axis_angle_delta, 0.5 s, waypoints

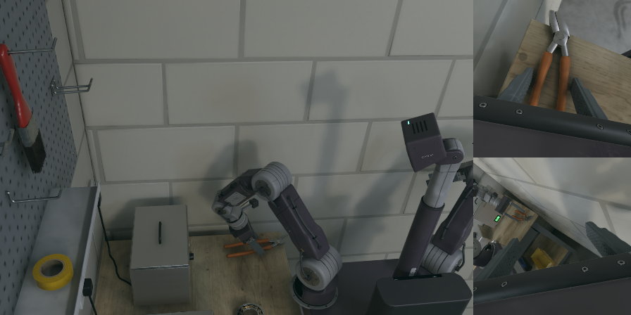R 353 -285 267, 30 80 -53, 73 -54 -41, 110. L 338 310 18, 6 -50 -86, -99 -13 0, 65. Camera -800 579 1279, 79 -12 -60, -12 -99 4

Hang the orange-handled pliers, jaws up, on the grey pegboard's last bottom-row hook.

right position: 0.0 0.0 0.0
left position: -0.1 0.0 0.1; rotation: 0.78 -0.58 0.24 0.1; gripper: 4.4
